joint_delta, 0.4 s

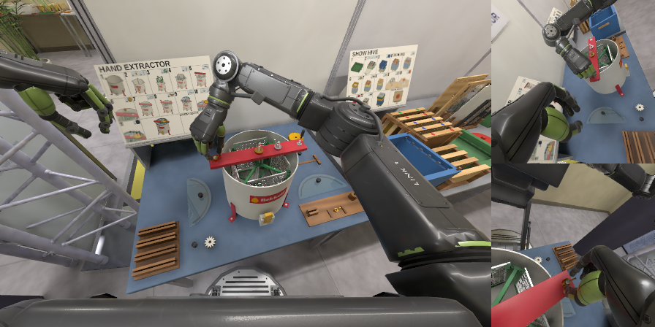R joints 89 0 -77 61 119 -93 -77, 433 94 1043, 0 0 -100, -78 63 0, 9, tips 15 30 125, 15 64 125, 7 44 74, -10 40 66, -22 39 59. L joints 111 80 -72 114 117 -87 -8, 358 301 1193, 0 0 -100, -64 77 0, 15, tips 15 -32 124, 23 -62 125, 6 -62 125, -10 -40 66, -22 -39 60. Torso joints 432. Base. Camera 100 5 1397, 64 -1 -77, 0 -100 0

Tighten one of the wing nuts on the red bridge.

R488498494500488506493499t500500500i499500500m500500500r500500500l500500500 L500500500499500500499501t500500500i500500500m500499500r500500500l500500499 B500500500
